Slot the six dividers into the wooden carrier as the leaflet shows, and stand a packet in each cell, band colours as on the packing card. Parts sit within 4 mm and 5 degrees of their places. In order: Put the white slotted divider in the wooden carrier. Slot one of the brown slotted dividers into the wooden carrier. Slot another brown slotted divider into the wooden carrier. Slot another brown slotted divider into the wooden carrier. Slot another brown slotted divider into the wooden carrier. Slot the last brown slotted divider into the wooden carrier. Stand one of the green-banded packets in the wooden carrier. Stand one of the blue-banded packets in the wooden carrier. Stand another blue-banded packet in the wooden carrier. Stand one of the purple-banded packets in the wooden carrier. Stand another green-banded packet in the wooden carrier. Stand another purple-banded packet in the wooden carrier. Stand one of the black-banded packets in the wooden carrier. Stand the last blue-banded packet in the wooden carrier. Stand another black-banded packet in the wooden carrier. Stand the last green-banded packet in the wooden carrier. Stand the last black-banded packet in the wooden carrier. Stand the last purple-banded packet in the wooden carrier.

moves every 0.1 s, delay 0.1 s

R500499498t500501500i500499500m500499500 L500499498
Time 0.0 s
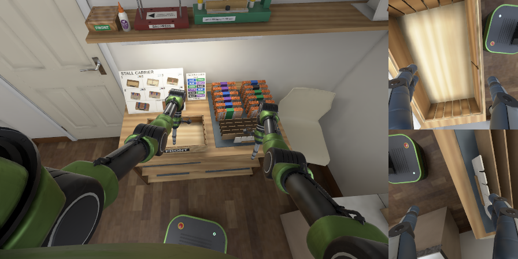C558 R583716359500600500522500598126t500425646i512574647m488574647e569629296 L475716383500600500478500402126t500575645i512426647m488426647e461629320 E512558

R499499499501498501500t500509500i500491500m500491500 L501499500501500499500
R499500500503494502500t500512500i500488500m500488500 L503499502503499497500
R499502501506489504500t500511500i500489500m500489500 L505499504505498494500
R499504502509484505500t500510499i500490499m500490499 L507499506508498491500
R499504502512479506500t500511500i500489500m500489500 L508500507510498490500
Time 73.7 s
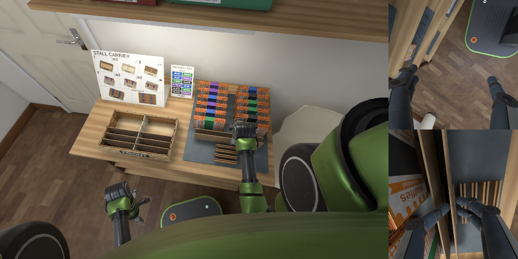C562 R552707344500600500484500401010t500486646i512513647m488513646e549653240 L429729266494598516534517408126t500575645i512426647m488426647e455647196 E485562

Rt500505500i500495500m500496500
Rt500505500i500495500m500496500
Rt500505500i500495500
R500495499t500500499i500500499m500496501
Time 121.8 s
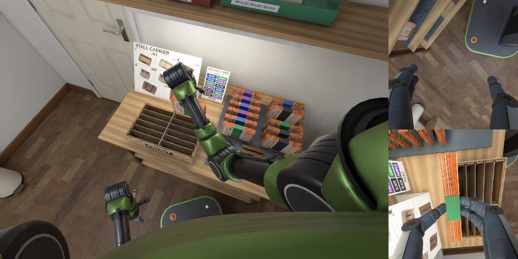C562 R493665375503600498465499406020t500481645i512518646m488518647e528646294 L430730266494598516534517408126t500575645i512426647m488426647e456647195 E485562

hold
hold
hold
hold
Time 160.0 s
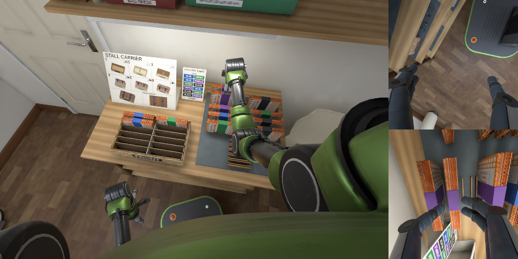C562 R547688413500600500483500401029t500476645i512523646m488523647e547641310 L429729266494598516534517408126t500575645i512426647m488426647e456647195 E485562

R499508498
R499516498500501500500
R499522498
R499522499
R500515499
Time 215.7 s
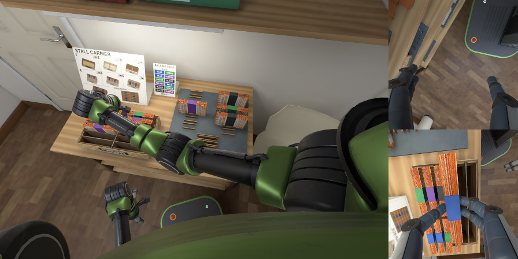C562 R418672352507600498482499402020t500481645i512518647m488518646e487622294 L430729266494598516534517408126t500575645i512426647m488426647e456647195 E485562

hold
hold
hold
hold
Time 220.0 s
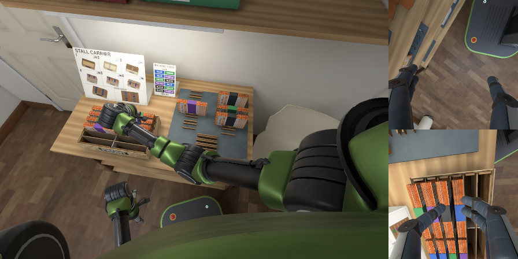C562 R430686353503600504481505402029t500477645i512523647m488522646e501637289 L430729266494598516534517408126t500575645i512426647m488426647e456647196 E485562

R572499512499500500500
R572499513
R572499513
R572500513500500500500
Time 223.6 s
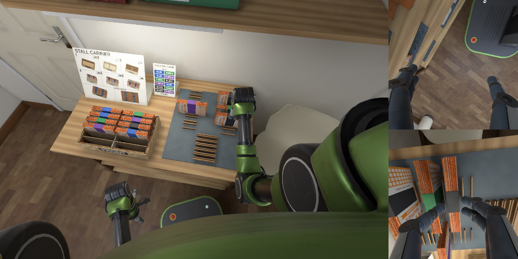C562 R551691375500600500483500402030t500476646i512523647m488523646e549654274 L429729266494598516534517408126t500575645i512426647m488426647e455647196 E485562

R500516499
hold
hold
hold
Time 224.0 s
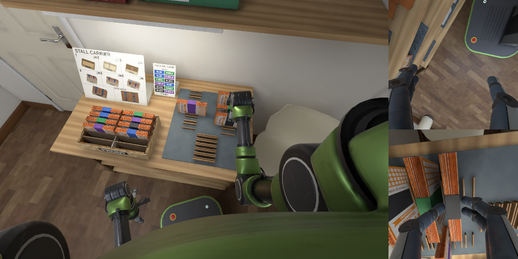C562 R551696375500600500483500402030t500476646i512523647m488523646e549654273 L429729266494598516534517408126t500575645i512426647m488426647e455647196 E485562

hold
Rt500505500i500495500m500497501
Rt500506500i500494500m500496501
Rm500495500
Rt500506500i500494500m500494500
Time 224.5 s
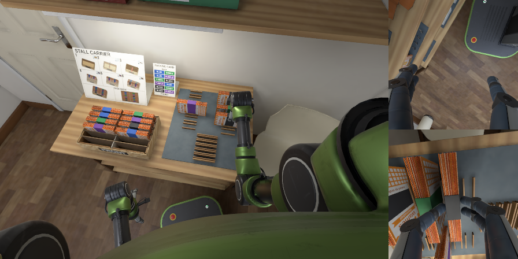C562 R551697375500600500483500402025t500479646i512520647m488521647e549654272 L429729266494598516534517408126t500575645i512426647m488426647e455647196 E485562

Rt500502499i500498499m500498499
Rt500506497i500495498m500496498
Rt500510496i500493497m500493497
Rt500513495i500490497m500491497
R500497499
R500491499
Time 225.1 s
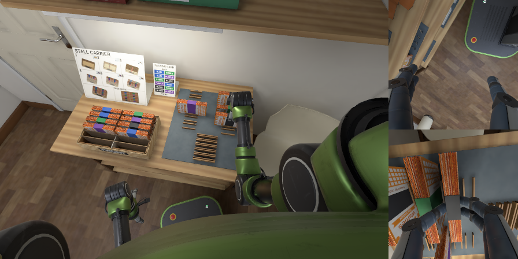C562 R551697375500600500483500402020t500481645i512519647m488519646e549654272 L429729266494598516534517408126t500575645i512426647m488426647e455647196 E485562

R500482499t500511496
R500472499
R500463499500501500500
R500453499
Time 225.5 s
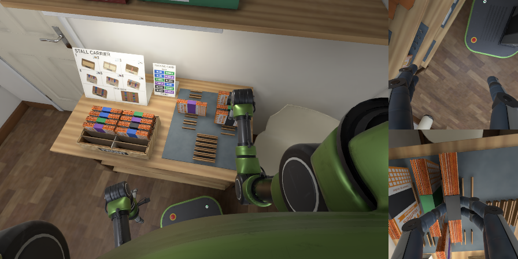C562 R551691375500600500483500402020t500482645i512519647m488519647e549654273 L429729266494598516534517408126t500575645i512426647m488426647e455647196 E485562

R499445499500502500500
R495442498500502500500
R488444496500502500500
R474456492
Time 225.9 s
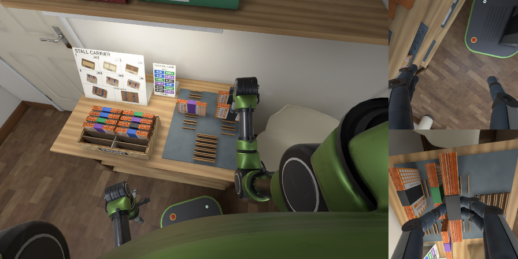C562 R550675375500600500481501402020t500482645i512519647m488519647e548654277 L429729266494598516534517408126t500575645i512426647m488426647e455647196 E485562

R460471489500501501500
R447484486
R438492484
R433496482
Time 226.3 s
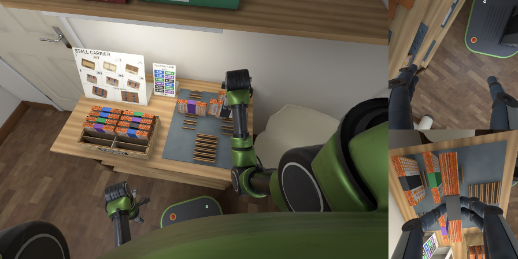C562 R537666372500600501479501402020t500482645i512519647m488519647e546653281 L429729266494598516534517408126t500575645i512426647m488426647e455647195 E485562

R430499482
R429499482499499501500
R428499482
R429499482
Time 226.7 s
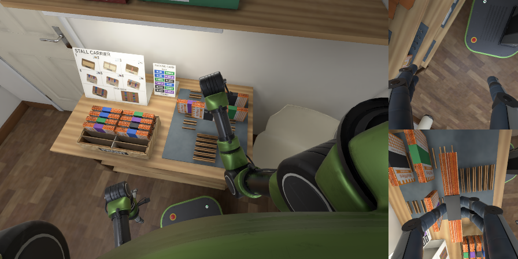C562 R515665367500600500480500402020t500482645i512519647m488519647e541653280 L429729266494598516534517408126t500575645i512426647m488426647e456647196 E485562

R429499481
R429499481
R429498481
R429498482500499501500
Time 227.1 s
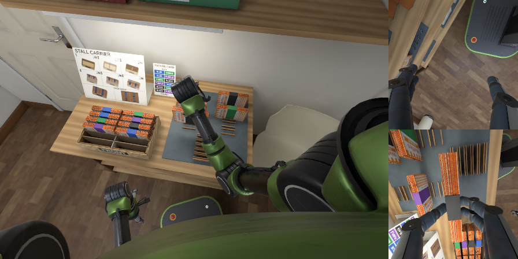C562 R492665362500600500480500402020t500482645i512519647m488519647e534651282 L429729266494598516534517408126t500575645i512426647m488426647e456647196 E485562

R429498482
R429499482
R429499481
R429499481500500501500
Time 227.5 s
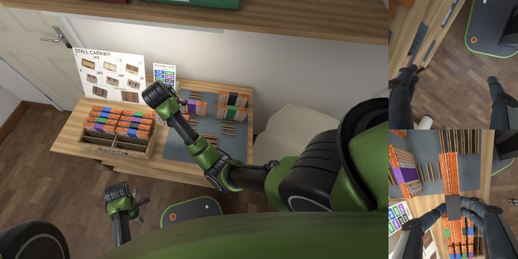C562 R470665357499600500481500402020t500482645i512519647m488519647e524648285 L429729266494598516534517408126t500575645i512426647m488426647e456647195 E485562

R429498481
R429498482500499502500
R430498482t500510497i500490496
R430498482
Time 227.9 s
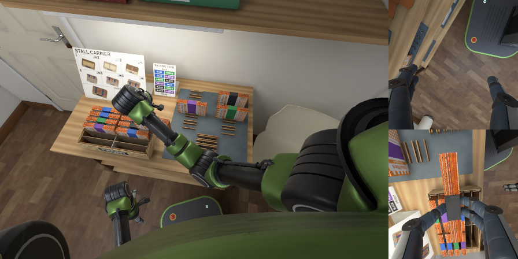C562 R447665351499600500481499402020t500482645i512519647m488519647e511643288 L429729266494598516534517408126t500575645i512426647m488426647e456647195 E485562

R432498482
R438498483
R445498485
R455498488
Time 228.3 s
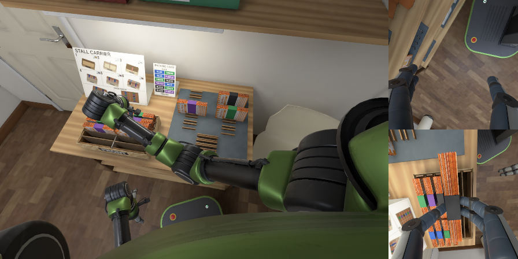C562 R425665346498600500482499402020t500481645i512518647m488518646e497634289 L430729266494598516534517408126t500575645i512426647m488426647e456647195 E485562

R465498490
R478498493
hold
hold
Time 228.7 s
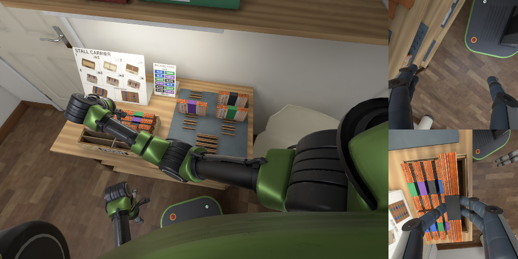C562 R414665344498600500482499402020t500481645i512518647m488518646e489627289 L430730266494598516534517408126t500575645i512426647m488426647e456647195 E485562

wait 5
R502498500
hold
hold
B502503500
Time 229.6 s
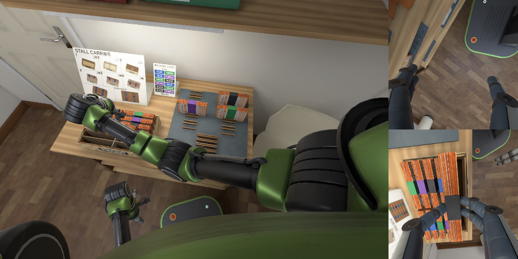C562 R413665344498600500482499402020t500481645i512518647m488518646e488626289 L430729266494598516534517408126t500575645i512426647m488426647e456647195 E485562

B506513500
B512526500
B518538500
B522547501
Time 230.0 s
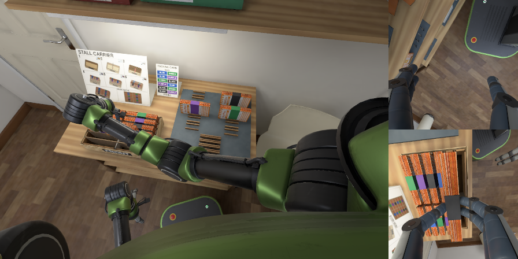C562 R412664344497600500482499402020t500481645i512518647m488518646e485626290 L428729266493598516534518408126t500575645i512426647m488426647e453647196 E485562

B523551501
B523550501
B521545500
R506497498 B517535500
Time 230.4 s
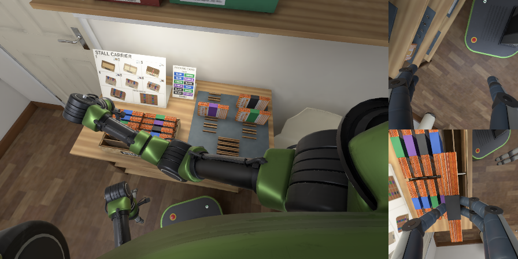C562 R414666344498600500482499402020t500481645i512518647m488518646e493626289 L431730266494599516534517408126t500575645i512426647m488426647e461647195 E485562

B510522500
B504509501
hold
hold
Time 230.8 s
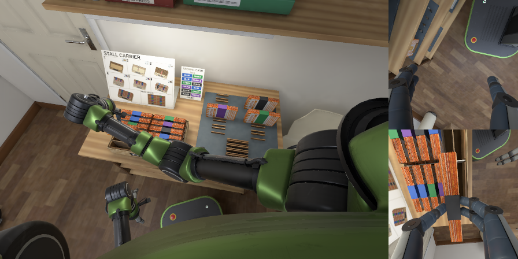C562 R415665343498600500482499402020t500481645i512518647m488518646e491627289 L431730266494599516534517408126t500575645i512426647m488426647e458647195 E485562

hold
hold
hold
hold
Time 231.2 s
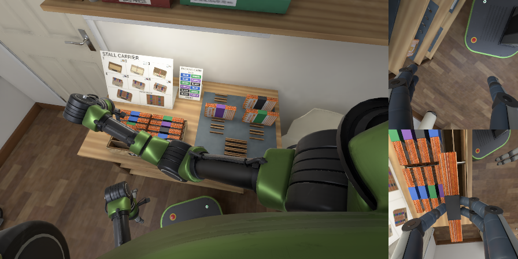C562 R413665344498600500482499402020t500481645i512518647m488518646e488626289 L429729266494598516534517408126t500575645i512426647m488426647e456647196 E485562

hold
hold
hold
hold
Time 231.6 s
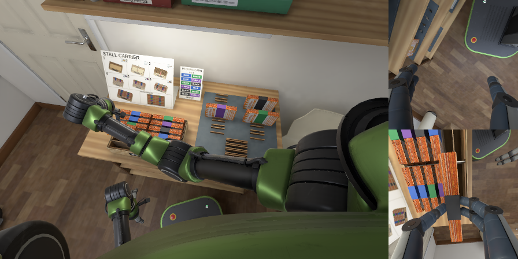C562 R414665344498600500482499402020t500481645i512518647m488518646e488626289 L430729266494598516534517408126t500575645i512426647m488426647e456647195 E485562

hold
hold
R502506500500500501500
R503514501500501502500
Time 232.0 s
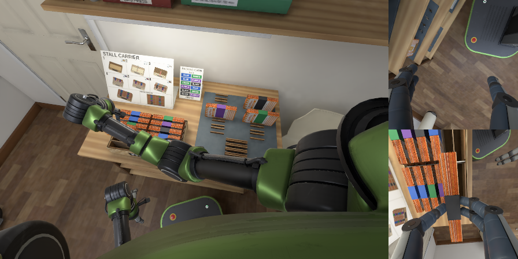C562 R414665344498600500482499402020t500481645i512518647m488518646e488626289 L430730266494598516534517408126t500575645i512426647m488426647e456647195 E485562

R505522501501501503500
R506525500501501504500
R505525500501500504500
R504522499
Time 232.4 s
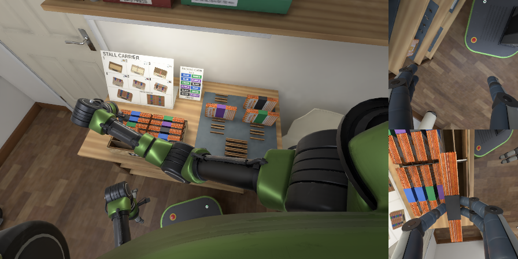C562 R414672344495600500481499402020t500481645i512518647m488518646e490628289 L430729266494598516534517408126t500575645i512426647m488426647e456647195 E485562

R504518499500500502500
R505515499
R505512499
R504512499500500500500
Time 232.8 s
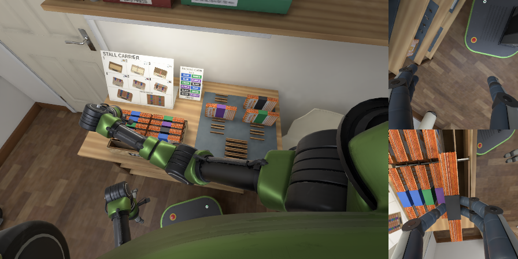C562 R415678344493600500481499402020t500481645i512518647m488518646e493631288 L430729266494598516534517408126t500575645i512426647m488426647e456647195 E485562

R501514498500500497500
R497517498501500495500
R494521498502500494500
R493524497503500494500
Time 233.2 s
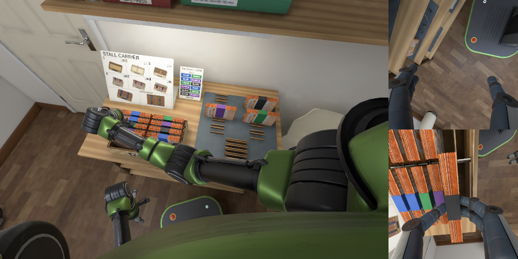C562 R415684344496600501481500402020t500481645i512518647m488518646e492630288 L429729266494598516534517408126t500575645i512426647m488426647e456647195 E485562

R495526496503500496500
R498526496503500497500
R501524497503500499500
R501519498
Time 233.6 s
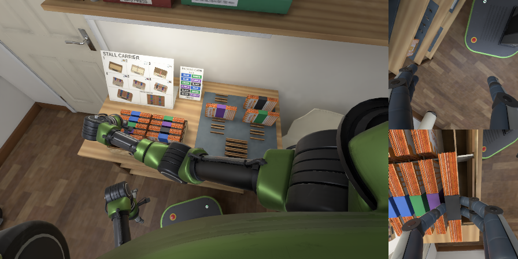C562 R414692343501600504481504402020t500481645i512518647m488518646e488626288 L430730266494598516534517408126t500575645i512426647m488426647e456647195 E485562

R501512499
hold
hold
hold
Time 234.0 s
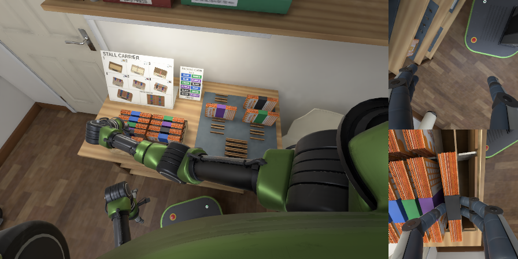C562 R413697343501600505481505402020t500481645i512518647m488518646e487626288 L430729266494598516534517408126t500575645i512426647m488426647e456647195 E485562

hold
Rt500506499i500495499m500496499
Rt500501500i500499500m500499500
R501498499t500499500i500502500m500502500
R501497499t500497500i500503500m500503500
R501493499t500496500i500504500m500504500
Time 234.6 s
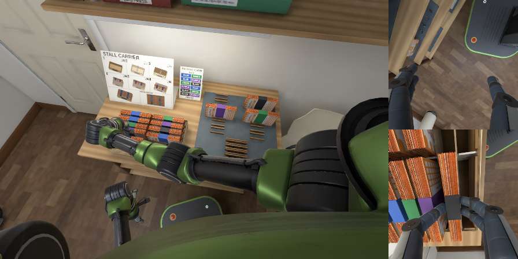C562 R413696343501600505481505402023t500480646i512520647m488520647e487626288 L430729266494598516534517408126t500575645i512426647m488426647e456647196 E485562

R502486499
R504477500m500501500
R509470502
R522472507
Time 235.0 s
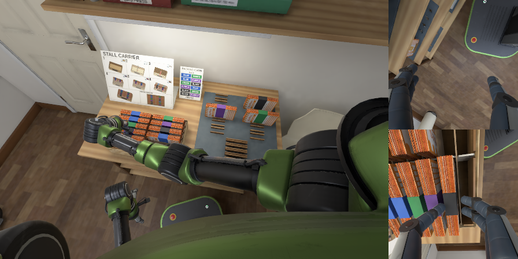C562 R413693343501600505481505402030t500476646i512523647m488523647e488627287 L430730266494598516534517408126t500575645i512426647m488426647e456647196 E485562

R537480512499500500500
R551489517
R560495520
R566498522
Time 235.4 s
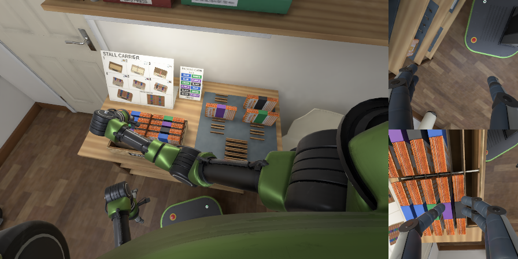C562 R425686347500600504481504402030t500476646i512523647m488523647e496634287 L430729266494598516534517408126t500575645i512426647m488426647e456647196 E485562

R569499523
R570499523499500499500
R571499523
R571499523499500500500
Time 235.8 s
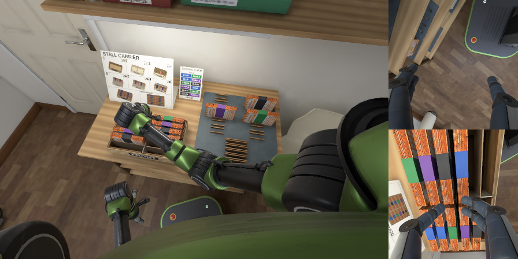C562 R446685354501600504481504402030t500476646i512523647m488523647e510643286 L429729266494598516534517408126t500575645i512426647m488426647e456647196 E485562

R571499524
R571499524
R571500524
R571500523499500499500
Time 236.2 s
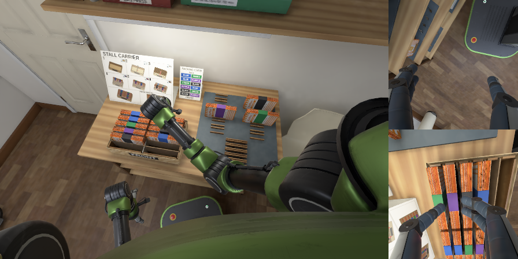C562 R468685362500600503481503402030t500476646i512523647m488523647e523648284 L429729266494598516534517408126t500575645i512426647m488426647e456647196 E485562

R570499523
R570499524
R570499524500500500500
R570499524
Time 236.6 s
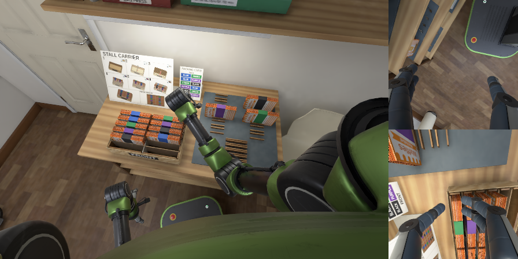C562 R488685369501600502481502402030t500476646i512523647m488523647e533651282 L429729266494598516534517408126t500575645i512426647m488426647e456647196 E485562

R571500523500500500500
R571499523
R571500523499500500500
R570499523
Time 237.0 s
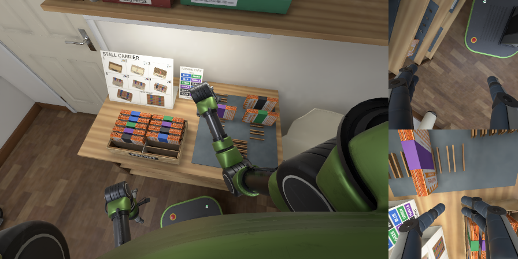C562 R513685377500600501481501402030t500476646i512523647m488523647e540652282 L429729266494598516534517408126t500575645i512426647m488426647e456647196 E485562

R568499523
R563499521
R556499518
R546499515
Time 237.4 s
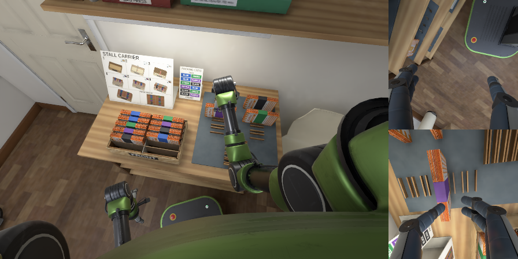C562 R534686384500600500481500402030t500476646i512523647m488523647e544652284 L429729266494598516534517408126t500575645i512426647m488426647e456647196 E485562

R537499512
R524499508
hold
hold
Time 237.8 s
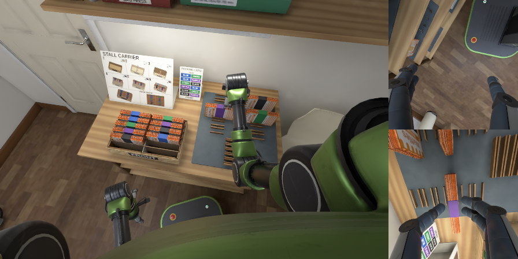C562 R545686388500600500481500402030t500476646i512523647m488523647e547651287 L429729266494598516534517408126t500575645i512426647m488426647e455647195 E485562

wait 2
R500499499500499500500
hold
B499497500
B494488500
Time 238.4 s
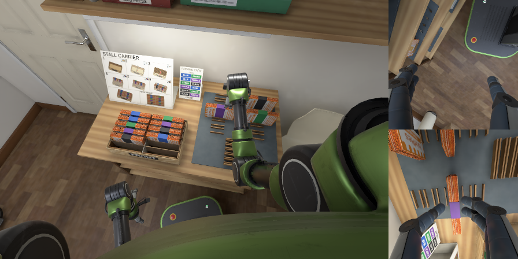C562 R546685389500600500482500402030t500476646i512523647m488523647e547651288 L429729266494598516534517408126t500575645i512426647m488426647e456647195 E485562

B488475500
B482463499
B478453499
B475447499
